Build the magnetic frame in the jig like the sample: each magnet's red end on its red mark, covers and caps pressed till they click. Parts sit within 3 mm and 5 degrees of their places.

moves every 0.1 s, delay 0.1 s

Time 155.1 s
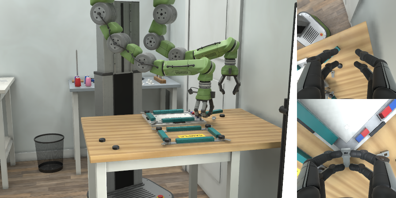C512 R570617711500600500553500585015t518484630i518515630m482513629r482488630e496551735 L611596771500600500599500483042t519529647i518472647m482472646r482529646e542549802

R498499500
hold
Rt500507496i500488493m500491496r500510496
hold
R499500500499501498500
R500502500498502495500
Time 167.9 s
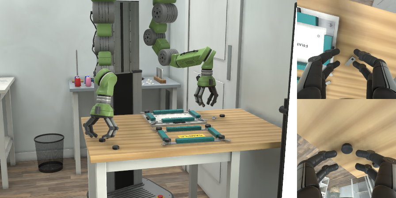C512 R450620634490596475593500464041t518472631i518529630m482529631r482472631e446567726 L576606742500600499591500541034t519525646i518475647m482475647r482525647e529551803

L535500540501483499500
L529499539500484499500
L522499535500486499500
L513500524501491499500
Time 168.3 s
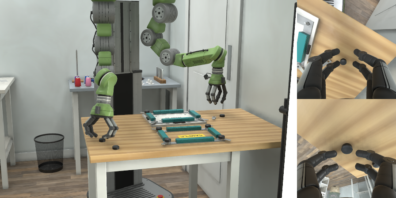C512 R450620634490596475593500464041t518472631i518529630m482529631r482472631e446567726 L593606760499600499576501565034t519525646i518475647m482475647r482525647e531551805

L506500513501496499500
L502500505
L500500502500499500500
hold
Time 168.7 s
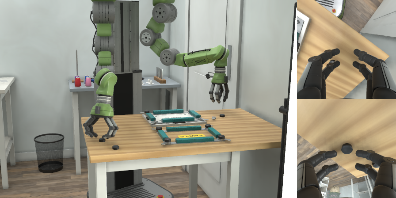C512 R450620634490596475593501464041t518472631i518529630m482529631r482472631e446567726 L597606766500600500570500571034t519525646i518475647m482475647r482525647e531551806

L500499501
R500500501t500505500i500497500m500497500r500503500
R500506501t500507500i500492500m500492500r500509500
R501511500i500489500m500489500r500511500
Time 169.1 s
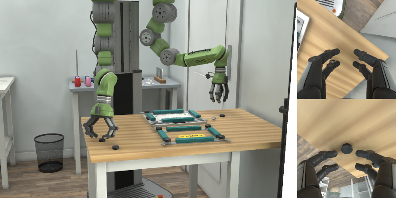C512 R450621634490596475593501464038t518474631i518527630m482528630r482473631e446567726 L597606766500600500570500572034t519525646i518475647m482475647r482525647e531551806

R501509500t500503500i500495500m500495500r500505500
R500504501i500495500m500495500r500505500
Rt500497499i500498499m500498499r500502499
Rt500501498i500493497m500493496r500508496
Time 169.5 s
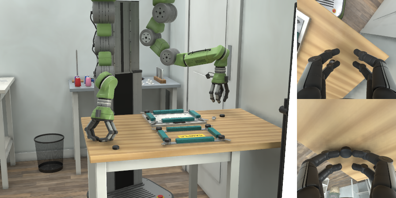C512 R450624634490596475593501464026t518478631i518520630m482520631r482481631e446567726 L597606766500600500570500572034t519525646i518475647m482475647r482525647e531551806

Rt500505497i500488495m500488494r500512494
Rt500508496i500488494m500488493r500512493
Rt500511497i500486495m500489496r500511496
Rt500508498i500491498m500497501r500503501
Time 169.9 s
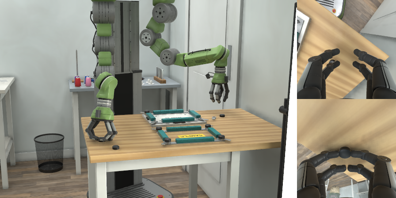C512 R450624634490596475593501464023t518478629i518516629m482508624r482493625e446567726 L597606766500600500570500572034t519525646i518475647m482475647r482525647e531551806

Rt500504500i500495500m500503504r500497504
hold
Rt500503499m500504502r500497502
Rt500503499i500495498r500497501
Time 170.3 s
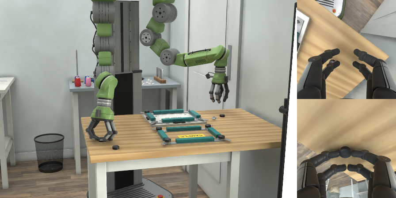C512 R450624634490596475593501464023t518478630i518517631m482509628r482492628e446567726 L597606766500600500570500572034t519525646i518475647m482475647r482525647e531551806

R499497500t500502499m500503501
R500492501i500496499m500502501r500497501
R502486503t500502499i500497499m500502501
R506481508500501500500m500502501r500498501
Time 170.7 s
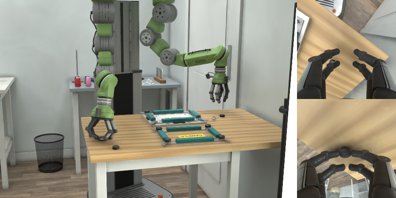C512 R450622634490596475593500464024t518478631i518517631m482512629r482489629e446567726 L597606766500600500570500572034t519525646i518475647m482475647r482525647e531551806

R515479518500502500500t500502500m500502501r500498501
R525479529500502500500t500501500i500497499
R533483537500503500500i500498499
R538488542500504500500
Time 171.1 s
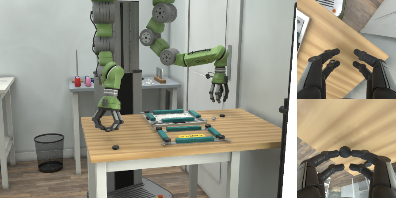C512 R458613643489596474592500461024t518477631i518517631m482514630r482487630e447567731 L597606766500600500570500572034t519525646i518475647m482475647r482525647e531551806

R539495544501504500500
R539499545501504500500t500502499i500497499
R539500545500504499500t500503499
R539500544500504499500m500499500r500501500
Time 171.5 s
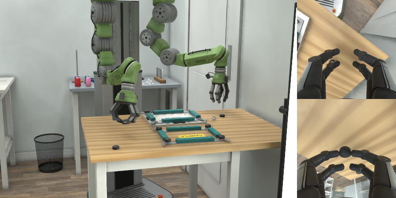C512 R473611659487596475590501457025t518477631i518518631m482514630r482487630e448569742 L597606766500600500570500572034t519525646i518475647m482475647r482525647e531551806

R539500544501504500500i500496498
R540501544501504500500
R539501545501503499500
R538502544501503499500
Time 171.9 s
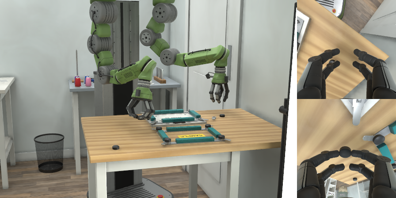C512 R492611680486596475587500451024t518478631i518517631m482513630r482487630e447569748 L597606766500600500570500572034t519525646i518475647m482475647r482525647e531551806

R532504537501503500500t500502499i500497499m500501500r500499500
R524505528501503500500
R514506517
R506507508
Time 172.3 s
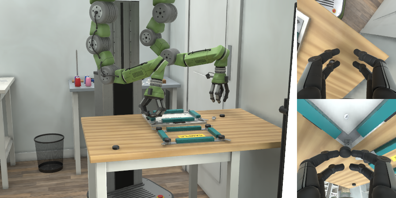C512 R504613695484596476585501447024t518477631i518518631m482514630r482487630e450569749 L597606766500600500570500572034t519525646i518475647m482475647r482525647e531551806

R501506502
R499504500r500501500
R499502501m500499500
R499500501500500499500
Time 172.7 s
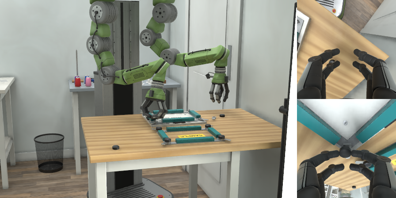C512 R505615696485596477585501447024t518477631i518518631m482514630r482487630e450570749 L597606766500600500570500572034t519525646i518475647m482475647r482525647e531551806

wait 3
Rm500501500r500499500
hold
R499500500
hold
hold
R499499500m500499500r500501500
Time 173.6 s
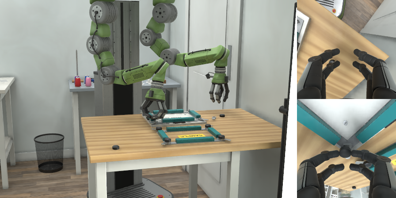C512 R505615695485596477585500447024t518477631i518518631m482514630r482487630e449570749 L597606766500600500570500572034t519525646i518475647m482475647r482525647e531551806

hold
R500499500
R502500499
R502500498
R501500499m500501500r500499500
R501499500
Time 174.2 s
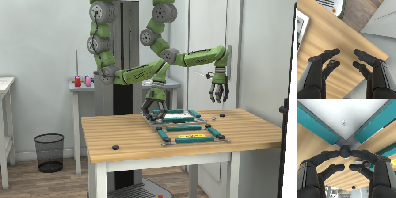C512 R506615695485596477585500447024t518477631i518518631m482513630r482488630e450570749 L597606766500600500570500572034t519525646i518475647m482475647r482525647e531551806

R500499500
hold
hold
Rm500499500r500501500
R499501501
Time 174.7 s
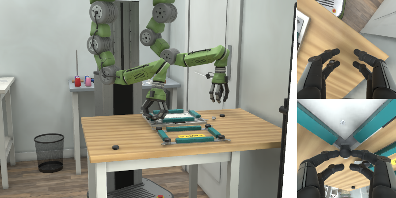C512 R506615695485596477585500447024t518477631i518518631m482514630r482487630e451570748 L597606766500600500570500572034t519525646i518475647m482475647r482525647e531551806

R500502501
R500503501
R499504501
R499505501m500501500r500499500
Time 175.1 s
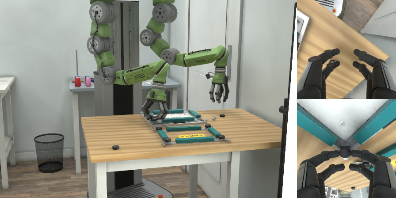C512 R507616695486596477585500447024t518477631i518518631m482513630r482488630e451570748 L597606766500600500570500572034t519525646i518475647m482475647r482525647e531551806

R499503500
R499502500t500501499
hold
R499500501t500502500
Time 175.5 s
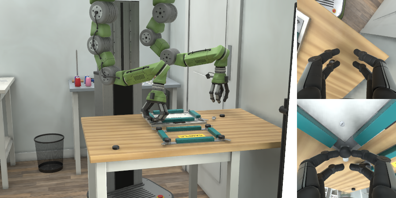C512 R507618695486596477585500447024t518477631i518517631m482514630r482487630e450570749 L597606766500600500570500572034t519525646i518475647m482475647r482525647e531551806

Rt500503499i500496498m500499499r500501499
hold
Rt500501499i500498499m500499500r500501500
Rt500499500i500500501m500501501r500500501
R499501501i500501500m500502501r500498501
Rt500498500i500502500m500503500r500497500
R499499500t500497500i500503500m500503500r500496500
R499495500t500496500i500503500m500504500r500496500
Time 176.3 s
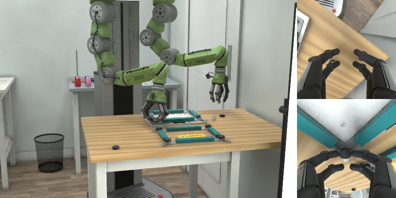C512 R506618695485596477585500447027t518476631i518519631m482516630r482486630e450570749 L597606766500600500570500572034t519525646i518475647m482475647r482525647e531551806

R499492500t500493501i500508500m500511501r500488501
R499489500t500496501i500508500m500511501r500488501
R497488494500499500500t500499500
R493488485500496500500r500495500
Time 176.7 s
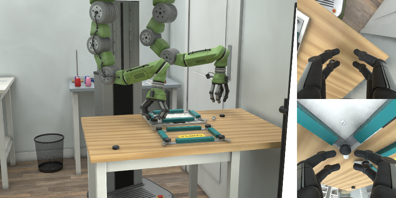C512 R506615695486596477585500447041t518470632i518526631m482525631r482475631e450570748 L597606766500600500570500572034t519525646i518475647m482475647r482525647e531551806

R487490472500493500500m500502500
R480494458500490500500
R476497449500488500500
R475499446499487500500
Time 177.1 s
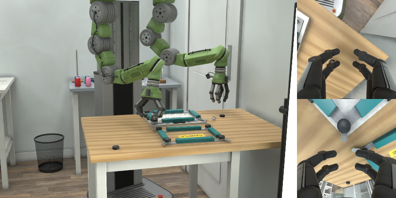C512 R500611680489596476591500458041t518471631i518528631m482528631r482472631e451569746 L597606766500600500570501572034t519525646i518475647m482475647r482525647e531551806

R475500445499487500500
R474500444499486500500
R474499444499486500500
R474499444499486500500
